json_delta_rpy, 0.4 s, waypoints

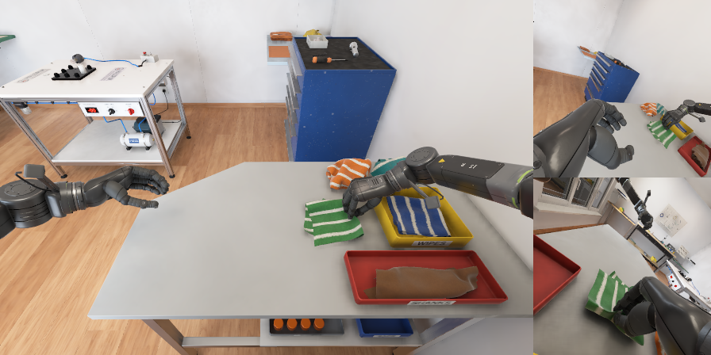R 528 -245 36, 0 20 -98, 0 98 20, 0, tips 15 38 124, 22 51 126, 4 49 127, -13 47 121, -27 49 110. L 470 249 180, -11 -90 -42, -98 17 -10, 36, tips 15 -22 124, 21 -73 125, 4 -73 125, -12 -73 122, -27 -75 109. Base. Head 0 40. Camera 103 1 574, 73 0 -68, 0 -100 0

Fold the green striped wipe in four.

{"right": {"position": {"x": -2.1, "y": 9.5, "z": 48.7}, "rotation": {"roll": -1.2, "pitch": 0.0, "yaw": -0.6}, "thumb": {"thumb_x": 2.3, "thumb_y": 22.4, "thumb_z": -9.1}, "index": {"index_x": -2.3, "index_y": -12.4, "index_z": -5.6}, "middle": {"middle_x": 0.7, "middle_y": -7.7, "middle_z": -3.9}, "ring": {"ring_x": 0.0, "ring_y": -0.1, "ring_z": 0.0}, "little": {"little_x": 0.1, "little_y": 0.0, "little_z": 0.0}}, "left": {"position": {"x": -0.6, "y": -19.1, "z": 1.4}, "rotation": {"roll": -1.5, "pitch": 1.0, "yaw": 3.9}, "grip": 0.29, "thumb": {"thumb_x": 0.6, "thumb_y": -8.7, "thumb_z": -1.0}, "index": {"index_x": 0.0, "index_y": 4.3, "index_z": -0.5}, "middle": {"middle_x": 0.0, "middle_y": 3.7, "middle_z": -0.5}, "ring": {"ring_x": 0.0, "ring_y": 2.9, "ring_z": 0.0}, "little": {"little_x": 0.0, "little_y": 2.9, "little_z": 0.0}}, "base": {"forward": -0.1, "left": 0.0, "turn_left": 0.0}}
